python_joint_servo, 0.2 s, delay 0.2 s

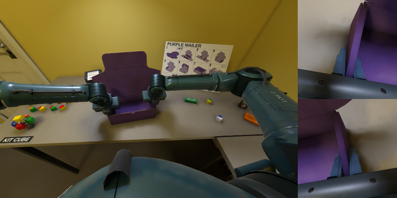R joints 83 37 -94 109 57 -78 77, 503 -123 36, 43 -1 -90, 0 -100 1, 9. L joints 98 30 -114 107 66 -65 84, 501 102 22, 41 -1 -91, -2 -100 0, 9. Torso joints 293. Base. Head -13 43. Camera 108 -18 446, 71 -16 -69, -22 -98 0
right.servo_j([1.456, 0.646, -1.646, 1.909, 0.996, -1.360, 1.346])
right.gripper.move(0.009)
left.servo_j([1.708, 0.527, -1.985, 1.862, 1.144, -1.126, 1.466])
left.gripper.move(0.009)
torso.move(0.293)
base.move(0.000, 0.000, 0.000)
head.move(-0.220, 0.759)

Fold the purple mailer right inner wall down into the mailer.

right.servo_j([1.417, 0.637, -1.666, 1.886, 0.954, -1.331, 1.349])
right.gripper.move(0.008)
left.servo_j([1.693, 0.524, -1.998, 1.860, 1.106, -1.114, 1.486])
left.gripper.move(0.000)
torso.move(0.292)
